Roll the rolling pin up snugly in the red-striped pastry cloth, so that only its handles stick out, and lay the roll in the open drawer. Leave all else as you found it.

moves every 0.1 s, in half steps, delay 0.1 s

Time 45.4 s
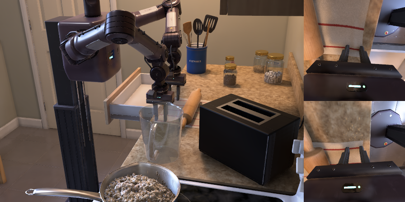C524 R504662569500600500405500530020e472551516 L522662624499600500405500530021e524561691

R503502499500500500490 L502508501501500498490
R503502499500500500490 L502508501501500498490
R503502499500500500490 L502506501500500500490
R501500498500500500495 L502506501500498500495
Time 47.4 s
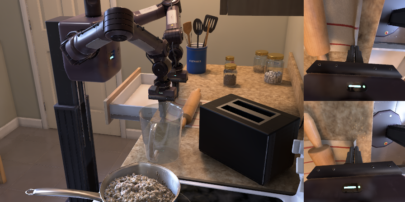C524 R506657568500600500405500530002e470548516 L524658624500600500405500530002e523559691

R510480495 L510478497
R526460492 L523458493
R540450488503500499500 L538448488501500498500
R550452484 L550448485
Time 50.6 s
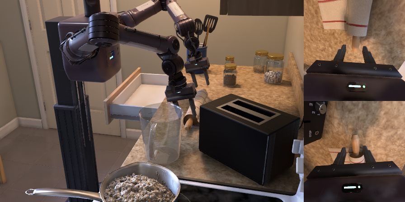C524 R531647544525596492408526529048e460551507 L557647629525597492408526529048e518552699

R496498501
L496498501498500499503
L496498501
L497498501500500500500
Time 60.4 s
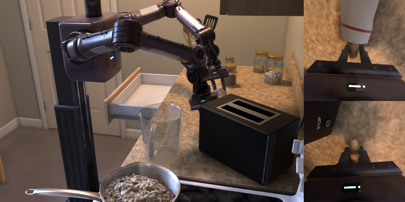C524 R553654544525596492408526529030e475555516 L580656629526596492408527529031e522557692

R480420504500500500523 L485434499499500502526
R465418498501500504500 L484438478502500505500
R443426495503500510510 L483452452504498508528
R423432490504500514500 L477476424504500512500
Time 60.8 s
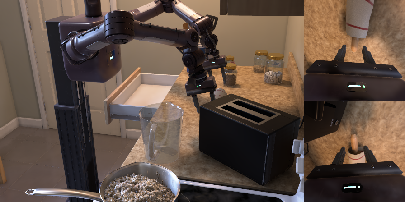C524 R547637545523597492408525529057e467548513 L577642627524597492408525529061e521551689

R409436488505500517505e448470480 L474494409505500517511
R404438490505500517500e443468482 L474504404507500517500
R403438492505502517504e440462490 L473504406506500515510
R403438492505500517500e437456497 L474504411506500515500
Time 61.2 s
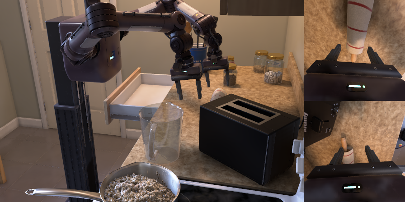C524 R528623542513599496406514530066e453540509 L572641607512599497405513530085e523553667

R405440493505500517503e438458502 L476504416506500515507
R419448495506500515500e444462508 L479504427504500512500
R436460497504500514500e461472510 L484502444501500509500
R464476500 L491500471501500504500
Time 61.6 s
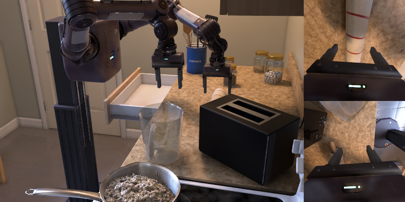C524 R509611541503600500405503530069e439533509 L567642589502600500405502530096e519558645

hold
hold
hold
hold
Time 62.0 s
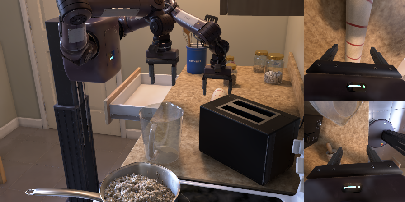C524 R507610541500600500405500530069e439532509 L567643586500600501405500530096e518558643

R496498501
hold
hold
L496498505
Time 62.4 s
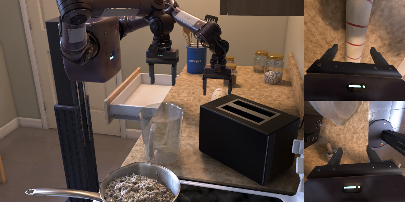C524 R506610540500600500405500530069e438532509 L566642586501600501405500530096e518558643

hold
hold
hold
L497524503
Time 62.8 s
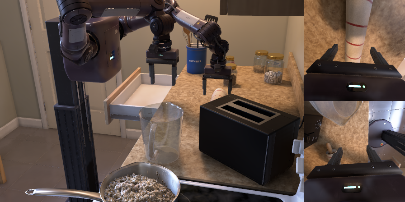C524 R507610541500600500405500530069e439532509 L566642586501600501405500530096e518558644

L497548503497500501500
L498560506
L498556506499500502495
L496548505500500500500
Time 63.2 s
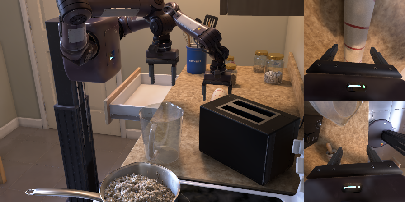C524 R507610540500600500405500530069e439532509 L566653587500600500405500530096e520565644

L497538503
L497522503
hold
hold
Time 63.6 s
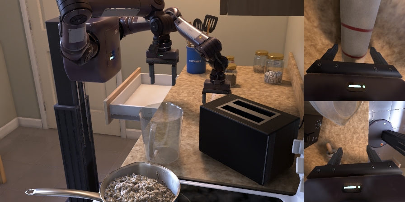C524 R506610540500600500405500530069e438532509 L566660587500600500405500530091e521568643

L497498503500500500460
L497498503500500500460
L497498503500500500460
L497498503500500500490
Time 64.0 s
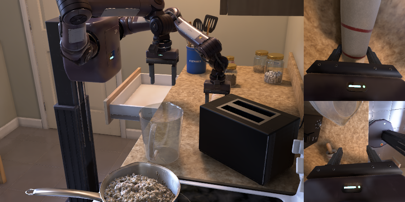C524 R507610540500600500405500530069e439532509 L566660587500600500405500530058e521568643

L497498503500500500490
L497498503498500499490
L497498503498500499490
hold
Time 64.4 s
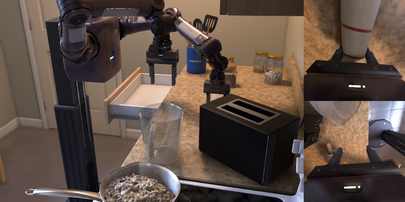C524 R506610540500600500405500530069e439532509 L566660587500600499405500530058e521567644

hold
hold
hold
hold
hold
hold
L499500504
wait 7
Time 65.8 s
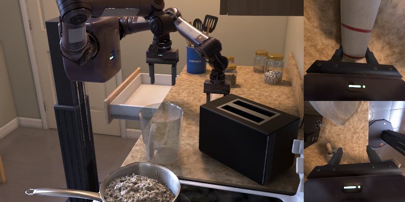C524 R506610540500600500405500530069e439532509 L566660587500600500405500530058e521568644

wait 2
L499500504500500500500
L496494505
L489472507
L481450512
L471434524500494500500
L457432538500486500500
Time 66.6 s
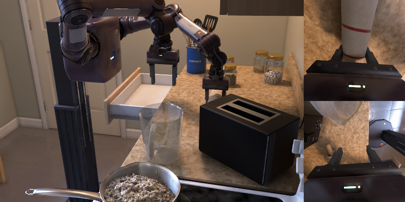C524 R507610540500600500405500530069e438532509 L563652589500600500404500528058e522561649

L447442556500474500500e506454574
L440454570500464500500e502456585
L435464577500460500500e496462590
L435468579500460500500e490464585
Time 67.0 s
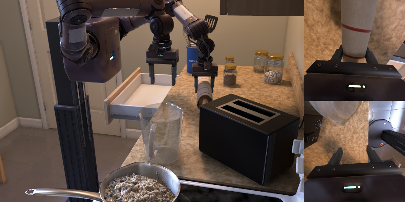C524 R507610541500600500405500530069e438532509 L551642603501600500400501504058e522551669

L433468576499460502500e485466581
L433468576499460502500e476464576
L435468577502460501500e473474577
L438470574502462501500e474486574
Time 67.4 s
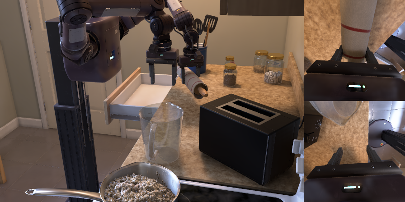C524 R506610541500600500405500530069e438532509 L537636619500600500403500474058e517544689

L449474563500468500500e470480557
L461480546500476500500e473480541
L478488522e488492517
Le498498499
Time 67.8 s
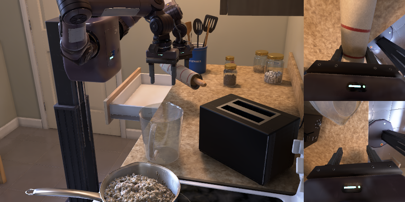C524 R506609541500600500405500530069e439532509 L529632630501600500410500457058e512541699

hold
L500496500
hold
L497496503500498500500
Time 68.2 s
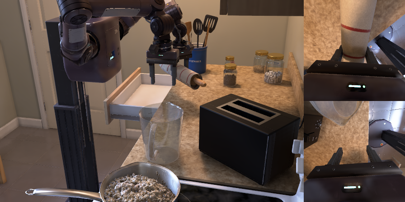C524 R507610541500600500405500530069e439532509 L529632629500600500409500458058e512541699

hold
hold
hold
hold
hold
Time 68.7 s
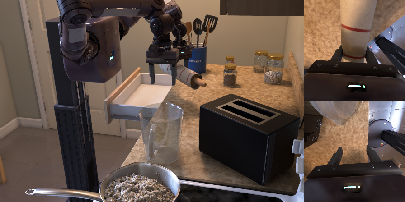C524 R507610541500600500405500530069e439532509 L529632629500600500410500457058e512541699

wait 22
B499501500
B494507500
B485517500
B476527500
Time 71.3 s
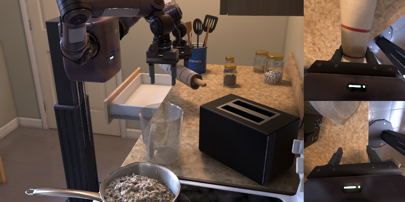C524 R506610542500600501405500530069e436532513 L528632630500600501410500457058e510541703

B469535501
B464541501
B460545501
B459546500
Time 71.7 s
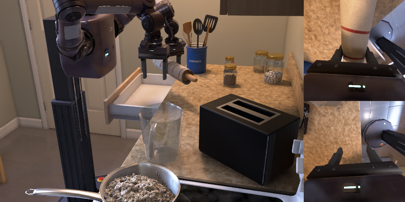C524 R496609563500600500405500530069e427532534 L518632652500600500410500457058e499541724

B460545500
B462543500
B467538501
B473531501
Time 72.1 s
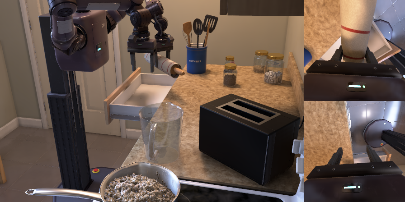C524 R483609589500600500405500530069e416532556 L506632677500600500410500457058e489541746

B480522500
B488513500
hold
hold
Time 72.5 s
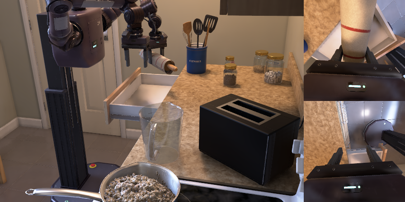C524 R480609597500600500405500530069e412532564 L502632686500600500410500457058e485541754

hold
hold
hold
hold
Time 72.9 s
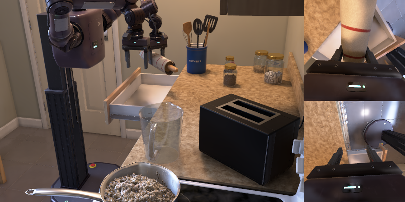C524 R480610595500600500405500530069e412532564 L502632684500600501410500457058e485541754

hold
hold
hold
hold
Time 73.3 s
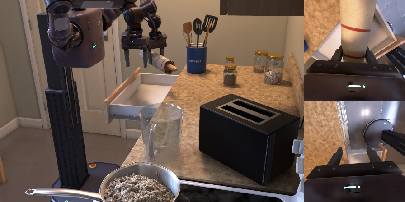C524 R480610596500600500405500530069e412532564 L502632685500600500410500457058e485541754

hold
hold
hold
hold
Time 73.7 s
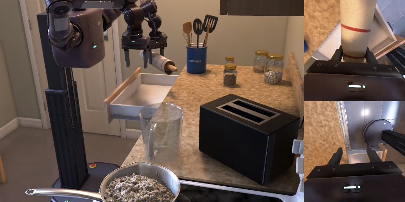C524 R480610596500600500405500530069e412532564 L502632685500600500410500457058e485541754

hold
hold
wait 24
L495512521500516500500
L489532543500534500500
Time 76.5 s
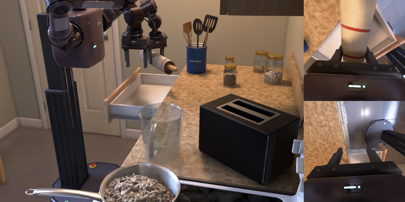C524 R480610596500600500405500530069e412532564 L502633686500600500408500461058e484542755

L486546559500546500500
L486550565500552500500
L487554563500552500500
L489556557500552500500
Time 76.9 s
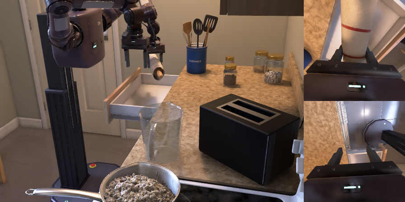C524 R480609596500600500405500530069e412532564 L499645699500600500400500497058e482548766

L489560549499550502500e497548539
L490566541499544502500e503560535
L491578533500526500500e508572526
L491590525e512584519
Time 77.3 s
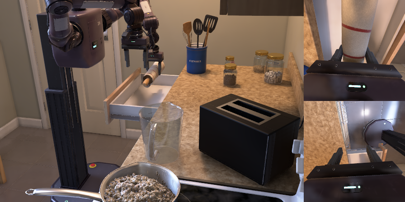C524 R480610596500600500405500530069e412532564 L498661709500600500404500527058e482561774

L492598516e515582505
L495598507500500500500e518572491
L496590501e518560485
L496580499e517544482
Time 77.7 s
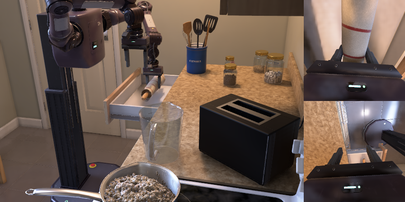C524 R480609596500600500405500530069e412532564 L497684711500600500404500528058e486577774

L496564499
L496548499
L498530499e502528494
L498516499e498524499
